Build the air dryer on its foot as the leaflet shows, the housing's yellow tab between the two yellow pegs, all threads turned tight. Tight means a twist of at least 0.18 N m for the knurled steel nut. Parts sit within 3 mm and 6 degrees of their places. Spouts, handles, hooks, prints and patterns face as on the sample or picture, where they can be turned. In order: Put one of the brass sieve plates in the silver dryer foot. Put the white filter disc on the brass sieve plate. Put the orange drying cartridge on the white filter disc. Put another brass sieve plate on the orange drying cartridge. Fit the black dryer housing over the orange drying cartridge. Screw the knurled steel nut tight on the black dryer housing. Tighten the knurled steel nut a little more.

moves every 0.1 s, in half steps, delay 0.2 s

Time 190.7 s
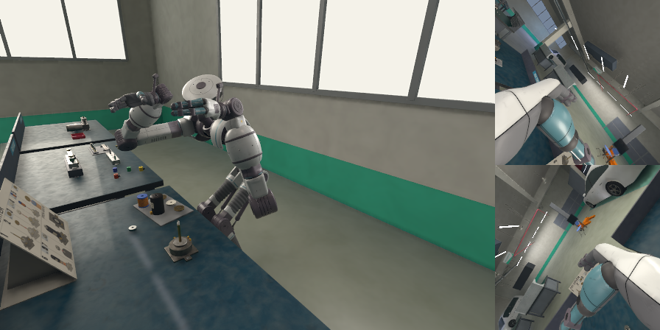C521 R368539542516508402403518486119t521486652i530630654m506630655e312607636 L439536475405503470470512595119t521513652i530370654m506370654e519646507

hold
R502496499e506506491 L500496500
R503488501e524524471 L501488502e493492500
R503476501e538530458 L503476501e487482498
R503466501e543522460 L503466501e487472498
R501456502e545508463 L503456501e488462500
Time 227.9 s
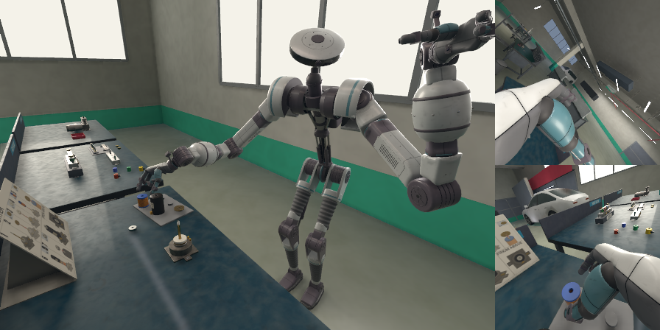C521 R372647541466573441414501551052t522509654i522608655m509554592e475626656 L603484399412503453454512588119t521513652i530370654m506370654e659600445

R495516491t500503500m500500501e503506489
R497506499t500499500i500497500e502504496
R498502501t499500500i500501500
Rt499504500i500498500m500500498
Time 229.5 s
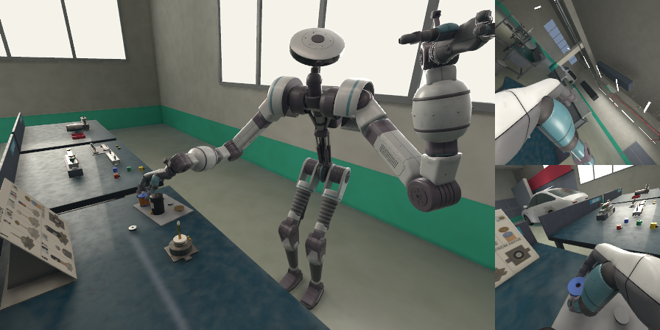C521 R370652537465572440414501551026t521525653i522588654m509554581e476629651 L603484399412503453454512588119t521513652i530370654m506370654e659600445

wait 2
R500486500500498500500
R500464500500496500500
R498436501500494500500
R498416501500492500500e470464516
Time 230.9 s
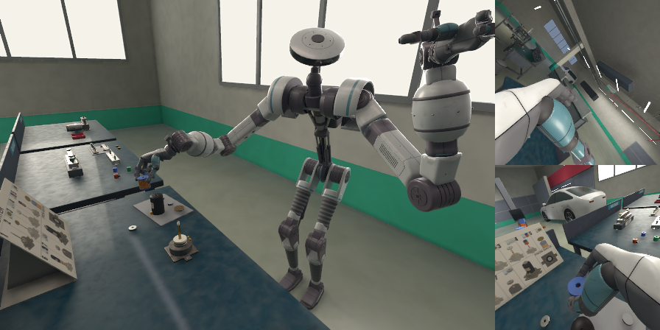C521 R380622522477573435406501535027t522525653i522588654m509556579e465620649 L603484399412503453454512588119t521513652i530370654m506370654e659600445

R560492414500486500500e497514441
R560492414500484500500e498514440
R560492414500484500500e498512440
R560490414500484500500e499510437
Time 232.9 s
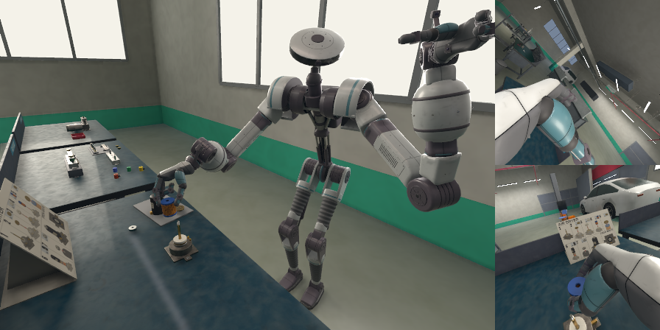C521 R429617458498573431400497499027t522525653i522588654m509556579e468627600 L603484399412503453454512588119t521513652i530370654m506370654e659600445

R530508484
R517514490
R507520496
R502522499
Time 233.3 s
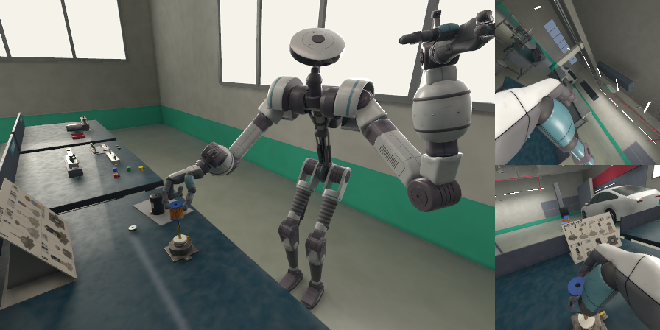C521 R437618454495571430400492499027t522525653i522588654m509556579e472630598 L603484399412503453454512588119t521513652i530370654m506370654e659600445

R498524501
R500528500
R500542500
R500556500e512512516
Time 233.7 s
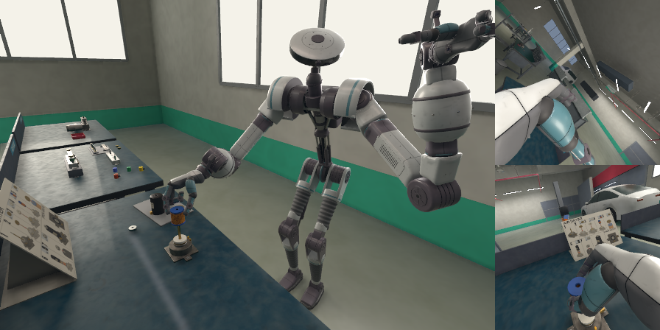C521 R437623453495571430400493499027t522525653i522588654m509556579e474632598 L603484399412503453454512588119t521513652i530370654m506370654e659600445

R501566502e513512518
R501560502e514514515
R501544502
R501524502
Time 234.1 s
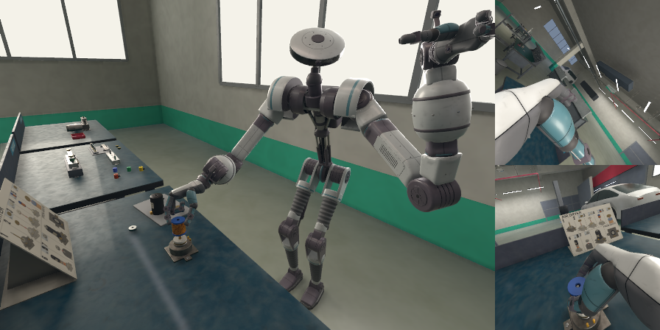C521 R437635453495571430400492499027t522525653i522589654m509556579e476635601 L603484399412503453454512588119t521513652i530370654m506370654e659600445

R499508503
hold
hold
hold
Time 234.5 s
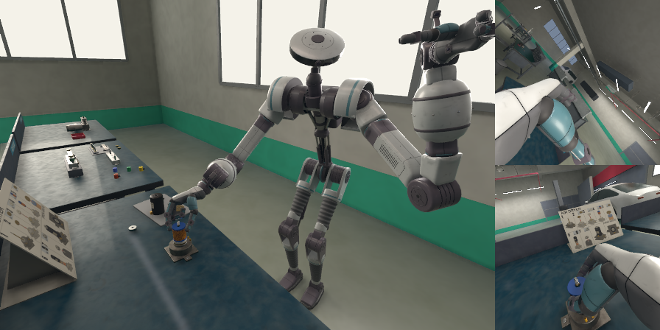C521 R437640453495571430400492499027t522526653i522589654m509556579e478637603 L603484399412503453454512588119t521513652i530370654m506370654e659600445

Rt501508499i501492499
Rt499500500i500499500
Rt500499500i500501500
hold
Rt500499500i500501500
hold
Rt500495500i500505500m500500501
Rt499492500i499509500m500499506
Rt499490500i499511500m500500507
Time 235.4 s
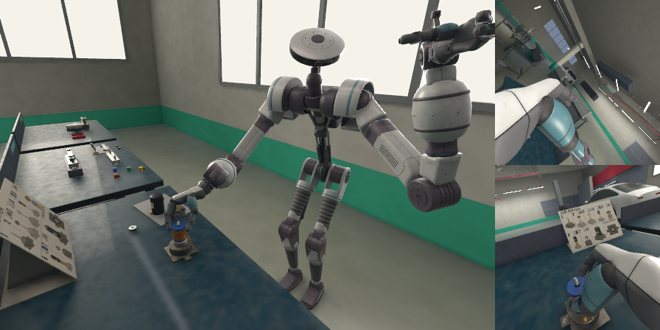C521 R437640453495571430400492499030t522523653i522591655m509556579e478637603 L603484399412503453454512588119t521513652i530370654m506370654e659600445

Rt499489500i499511500m500500507
Rt500489500i500511500m500500507
Rt500489500i500511500m500499506
Rt500491500i500509500m500499505
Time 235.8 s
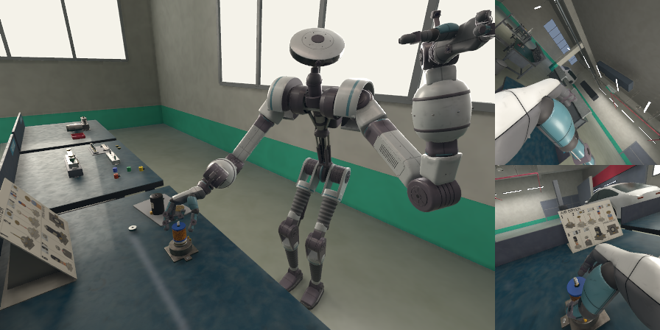C521 R437640453495571430400493499048t521512653i521604655m509556586e478637603 L603484399412503453454512588119t521513652i530370654m506370654e659600445

Ri500506500m500499503
hold
Rm500500501
hold
hold
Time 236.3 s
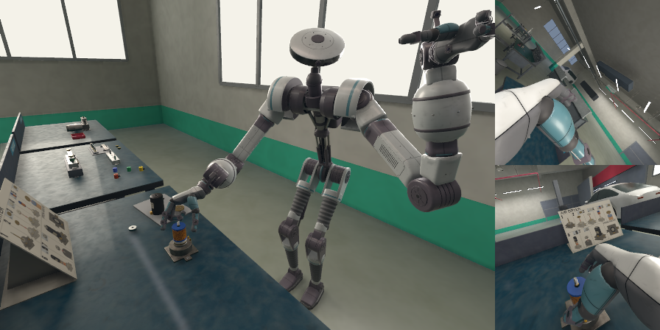C521 R437640453495571430400493499064t521501653i521615655m509554593e478637603 L603484399412503453454512588119t521513652i530370654m506370654e659600445

R501492509
R501478525502502499500
R501470551502506499500
R498470574502506499500e489496556
R493484591503508498500e490496572
R483500599505514497500e498498577
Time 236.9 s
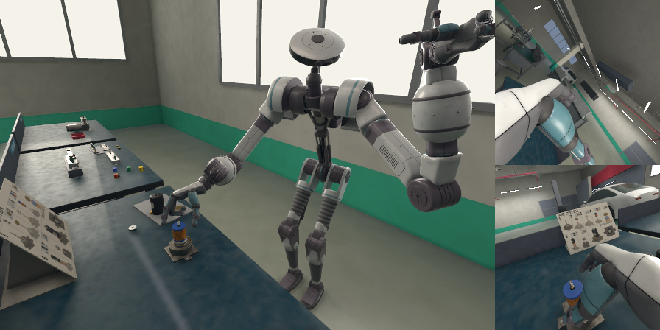C521 R437636459494571430400493501064t521501653i521615655m509554593e478636606 L603484399412503453454512588119t521513652i530370654m506370654e659600445

R480520601504516495500e504500580
R477526601504514495500e506498583
R479530600505512497500e507496585
R478530598505514497500e509492584
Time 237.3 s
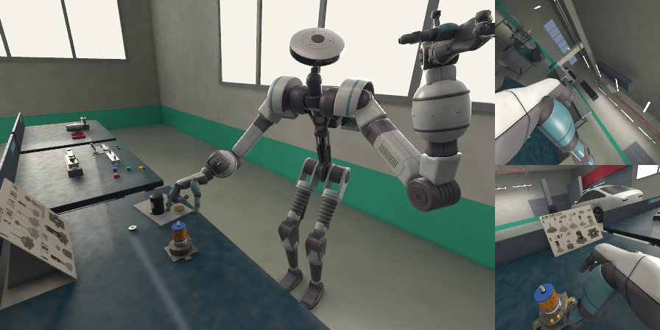C521 R434635480489573433401495510064t521501653i521615655m509554593e477636623 L603484400411503454454512588119t521513652i530370654m506370654e659600445

R476530599505514497500e511488583
R476528599504514495500e511486583
R479530600504514495500e512482584
R479528600505514497500e512478582
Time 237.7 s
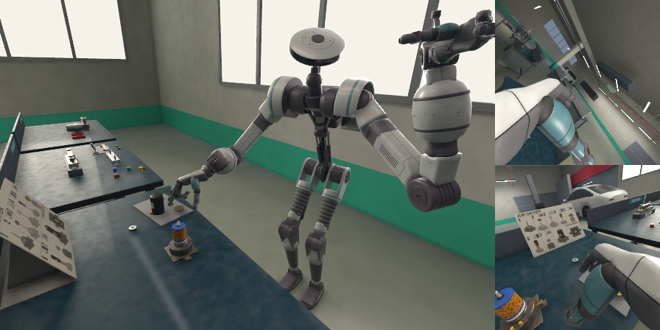C521 R429642501485575436402497519064t521501653i521615655m509554593e479634641 L603484399411503454454512588119t521513652i530370654m506370654e659600445

R480524597503512498500e513476579
R483522590503512498500e513476574
R485518575503510498500
R488512554503508498500
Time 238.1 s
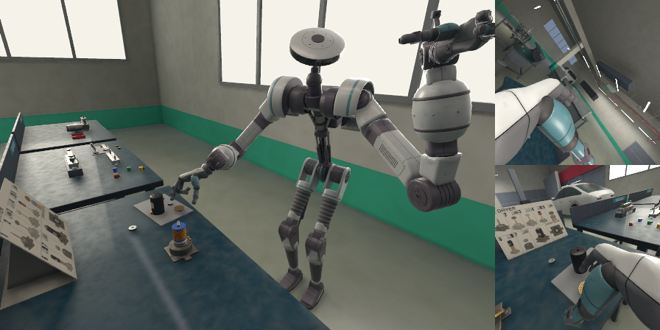C521 R424648523481577439404499529064t521501653i521615655m509554593e482630659 L603484399411503454454512588119t521513652i530370654m506370654e659600445

R494510532
R497504514
hold
hold
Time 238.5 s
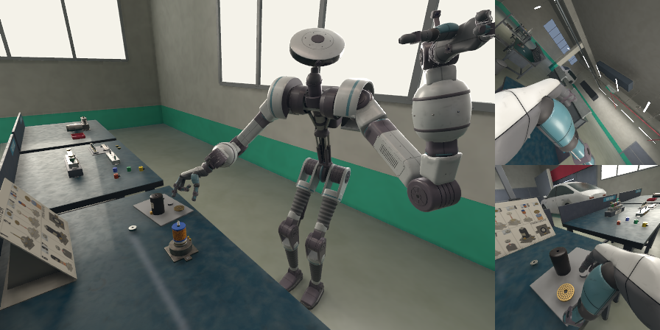C521 R422651535479578441406500534064t521501653i521615655m509554593e484626669 L603484400412503453454512588119t521513652i530370654m506370654e659600445

R488516477499500498500t500501500i500499500
R477536455497500499500t500505500i500496500e499524456
R480544451t500508500i500493500e502526454
R487540463497500499500t500510500i500490500e507522465
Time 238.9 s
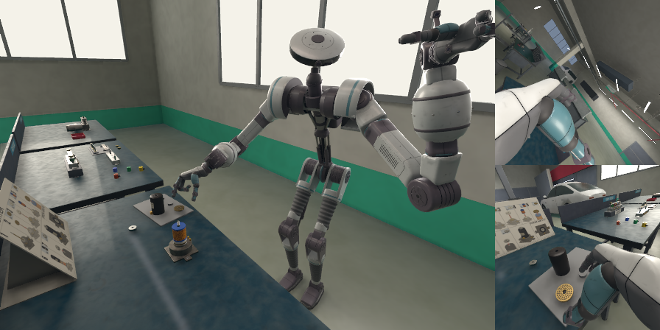C521 R421652534479578441406500534064t521501653i521615655m509554593e484627668 L603484400412503453454512588119t521513652i530370654m506370654e659600445

R495530480t500511500i500489500e507516481
R498516492t500510500i500489500e505508492
R499506498t500510500i500490500
Rt500509500i500489500
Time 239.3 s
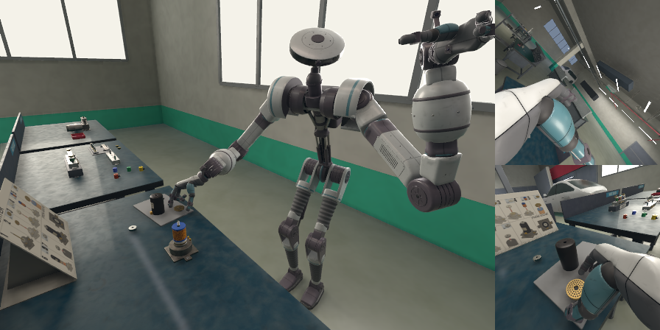C521 R417660526480578440406502534048t521511653i521605655m509554593e485632660 L603485399412503453454512588119t521513652i530370654m506370654e659600445

Rt500509500i501488500
R502504499500500500500t500509500i501488500
Rt500509500i500494500
Rt500499499
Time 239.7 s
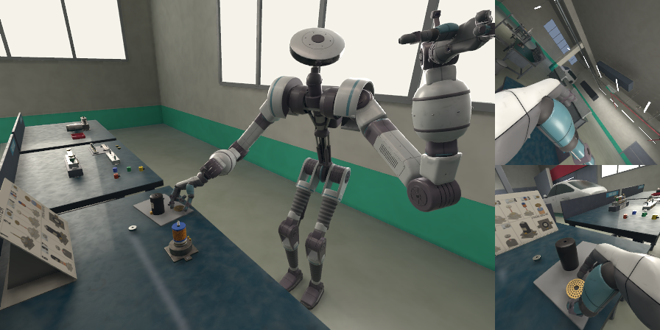C521 R417661526479577440406501534032t521522653i522594655m509554593e485632660 L603484399412503453454512588119t521513652i530370654m506370654e659600445

R500500500t500502499i501494499m500500499
R501480497500498500500t500505499i501490498m500499496
R503456489500496500500t501507499
R506438468500492500500t501510499i501491499m500500496e470488478
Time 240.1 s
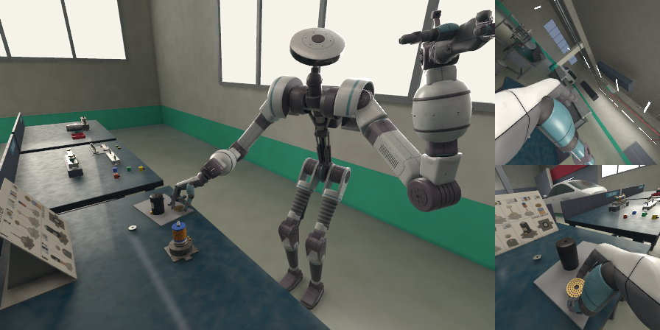C521 R417661526479577440406501534028t521523653i522590655m509554593e485632660 L603484399412503453454512588119t521513652i530370654m506370654e659600445

R513434445500488500500i501492499m500500496e463490459
R521440424502484499500m500500496e465498439
R526452412502484499500i501491498m500500496e471506426
R525458407500484500500e476508419
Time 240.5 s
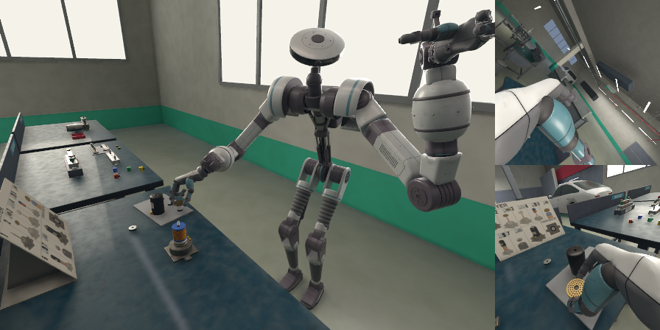C521 R419649519482577439404501529027t521524653i522588655m509554588e480630655 L603484400412503453454512588119t521513652i530370654m506370654e659600445

R525458407500486500500m500500496e478506415
R525456407500486500500e480502414
R527458406500484500500t501509499m500500496e480500414
R527460406500482500500e481496415
